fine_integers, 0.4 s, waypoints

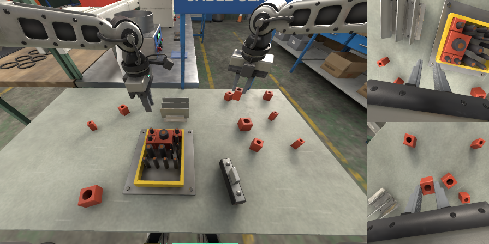R 518 -204 150, 11 -5 -99, -43 -90 0, 26. L 453 118 125, 0 -5 -100, -100 1 0, 24. Base. Head 0 49. Camera 118 0 420, 66 0 -75, 0 -100 0
51788,-20449,15018,30319,-6809,1907,2637,45347,11775,12526,21837,-22048,487,2408,0,0,0,9,8497

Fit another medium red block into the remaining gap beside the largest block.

45400,-11096,14973,30918,-4422,1843,1916,50907,11989,13469,22076,-22302,106,2408,-20,1,-1,11,8492
